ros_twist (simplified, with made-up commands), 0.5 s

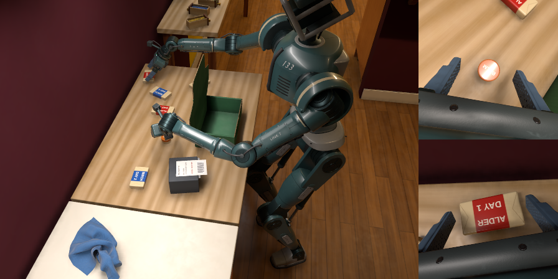R 593 -588 37, 63 -12 -76, -18 -98 0, 110. L 564 -86 70, 9 -64 -77, -99 -15 1, 82. Base. Camera 576 1093 1147, -12 -71 -70, -98 19 -2

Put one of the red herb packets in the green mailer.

right_twist: {linear: {x: -0.001, y: -0.001, z: -0.031}, angular: {x: 0.00, y: 0.00, z: 0.00}}
right_gripper: {position: 0.110}
left_twist: {linear: {x: 0.000, y: 0.000, z: 0.000}, angular: {x: 0.00, y: 0.00, z: 0.00}}
left_gripper: {position: 0.082}
cmd_vel: {linear: {x: 0.000, y: 0.000}, angular: {z: 0.000}}
